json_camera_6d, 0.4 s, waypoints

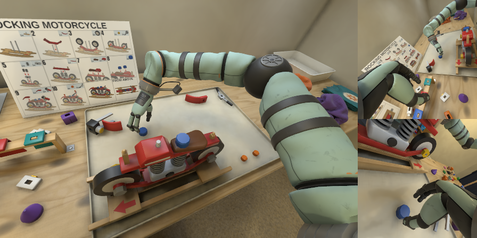R -124 17 508, -13 67 73, -54 57 -62, 45, tips 12 11 104, 20 68 105, 5 68 105. L -434 -2 154, 19 75 63, -35 66 -67, 16, tips 13 -20 104, 13 -59 105, 5 -37 62. Base. Head -25 31. Camera 454, 13 -67 -73
{"right": {"position": [-0.124, 0.017, 0.508], "rotation": [0.834, 0.472, -0.285, -0.535, 0.571, -0.623], "gripper": 0.045, "thumb": [0.012, 0.011, 0.104], "index": [0.020, 0.068, 0.105], "middle": [0.005, 0.068, 0.105]}, "left": {"position": [-0.434, -0.002, 0.154], "rotation": [0.915, 0.094, -0.393, -0.354, 0.655, -0.668], "gripper": 0.016, "thumb": [0.013, -0.020, 0.104], "index": [0.013, -0.059, 0.105], "middle": [0.005, -0.037, 0.062]}, "base": [0.000, 0.000, 0.000], "head": [-0.442, 0.539]}

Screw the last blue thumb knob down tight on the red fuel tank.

{"right": {"position": [-0.130, 0.041, 0.535], "rotation": [0.852, 0.451, -0.267, -0.508, 0.585, -0.632], "gripper": 0.045, "thumb": [0.012, 0.010, 0.104], "index": [0.020, 0.068, 0.105], "middle": [0.005, 0.068, 0.105]}, "left": {"position": [-0.434, -0.002, 0.154], "rotation": [0.915, 0.094, -0.393, -0.354, 0.655, -0.668], "gripper": 0.016, "thumb": [0.013, -0.020, 0.104], "index": [0.013, -0.059, 0.105], "middle": [0.005, -0.036, 0.062]}, "base": [0.000, 0.000, 0.000], "head": [-0.441, 0.539]}
